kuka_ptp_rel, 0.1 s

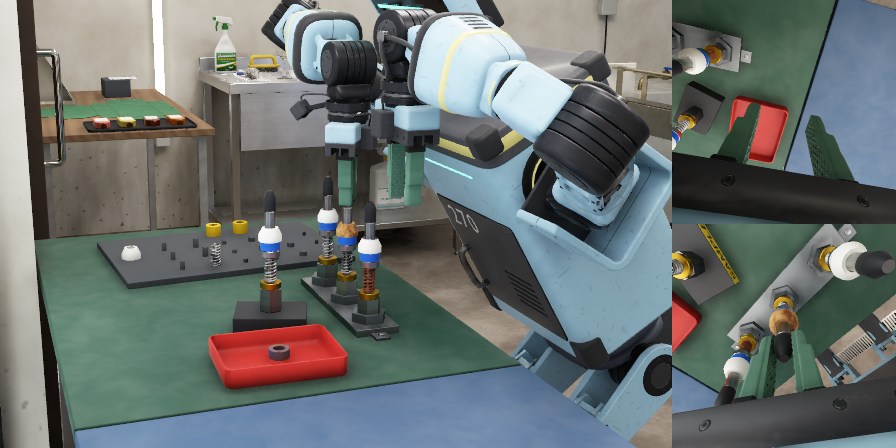R joints 159 15 -97 113 -55 79 126, 349 -3 186, 0 0 -100, -55 -83 0, 17. L joints 153 54 -84 124 125 -105 75, 355 227 242, 0 1 -100, 1 100 1, 46. Torso joints 352. Base. Camera 882 1385 531, -34 -91 -25, -94 35 1

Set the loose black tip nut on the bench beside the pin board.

R: PTP_REL {A1 -2.15, A2 0.07, A3 2.08, A4 -0.12, A5 -1.43, A6 1.96, A7 -10.95}
R: GRIP(0.0)
